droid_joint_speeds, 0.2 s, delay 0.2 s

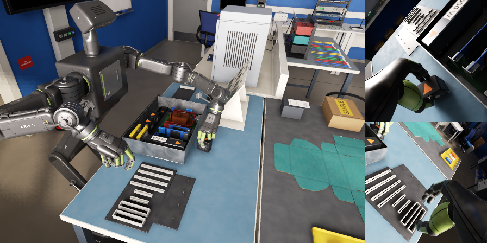R joints 85 106 -71 127 94 -63 8, 348 -399 191, 2 0 -100, 96 26 2, 47, tips 15 16 125, 24 78 126, 7 77 126, -10 40 66, -22 39 59. L joints 80 9 -79 48 107 -77 -69, 560 -5 57, 2 7 -100, 24 97 7, 33, tips 15 -23 124, 24 -71 125, 6 -71 125, -10 -40 58, -21 -40 52. Torso joints 420. Base. Camera 704 -882 745, -23 80 -56, 95 30 3

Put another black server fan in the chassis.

[0.00, 0.00, 0.00, 0.00, 0.00, 0.00, 0.00, 0.51, 0.000, 0.000, 0.000, 0.000, 0.000, 0.000, 0.000, 0.000, 0.000, 0.000, 0.000, 0.000, 0.000, 0.000, 0.000, 0.16, 0.01, 0.08, 0.06, 0.02, -0.15, 0.13, 0.81, 0.000, 0.000, 0.000, 0.000, 0.000, 0.000, 0.000, 0.000, 0.000, 0.000, 0.000, 0.000, 0.000, 0.000, 0.000, 0.000, 0.000, 0.000, 0.00]
